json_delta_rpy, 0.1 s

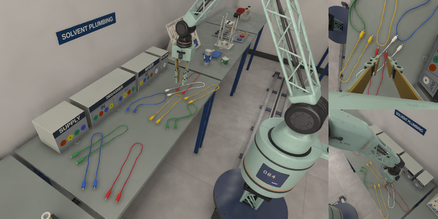R -117 -680 904, -2 1 -100, 11 -99 -1, 30. Camera 959 -192 1651, -67 -37 -65, -52 85 5

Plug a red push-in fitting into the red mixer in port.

{"arm": {"position": {"x": 2.1, "y": -1.8, "z": -0.6}}}
